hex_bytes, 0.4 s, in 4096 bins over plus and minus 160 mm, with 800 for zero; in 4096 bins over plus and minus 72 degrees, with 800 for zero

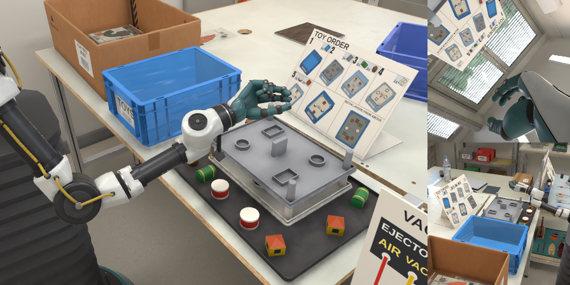R 168 463 818, 97 -18 -17, 15 -11 98, 27, tips 15 26 124, 24 67 125, 6 68 125, -10 40 66, -21 39 60. Base. Camera 746, 0 58 82, 100 1 0

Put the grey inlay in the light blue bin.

83682587897993B9AEB9A800800800800800800800800800800800800800800800800800800
